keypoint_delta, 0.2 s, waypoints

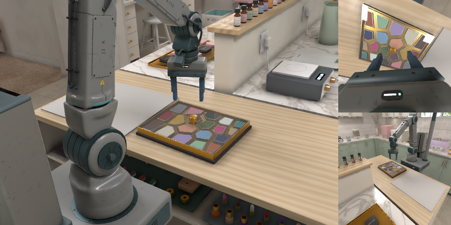R 33 468 971, 0 100 1, -98 0 20, 70. Camera 609, -3 47 88, 100 5 0

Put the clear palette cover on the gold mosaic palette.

R489481486500501500500501500
